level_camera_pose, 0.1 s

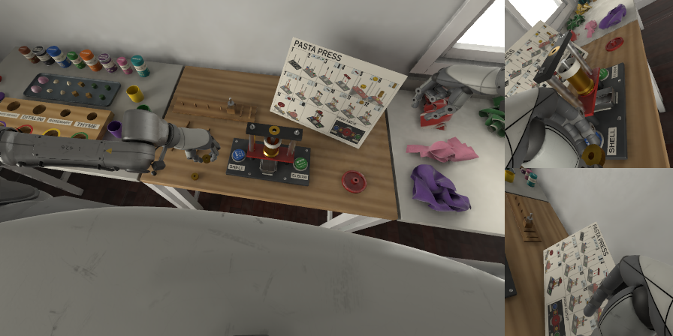R 435 426 354, 0 100 1, -45 -1 89, 14, tips 15 30 134, 17 72 136, 7 47 80, -11 44 72. L -152 615 310, 0 100 0, -93 0 -36, 20, tips 16 -32 134, 26 -68 135, 7 -68 135, -11 -47 60. Base. Head 9 66. Camera 1581, 0 91 41, 100 0 0
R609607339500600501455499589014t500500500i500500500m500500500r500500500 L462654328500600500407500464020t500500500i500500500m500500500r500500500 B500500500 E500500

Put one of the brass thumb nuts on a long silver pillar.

R609607338500600501455499589014 L471646333500600500404500473005t500480494i498511497m499509496r500501500
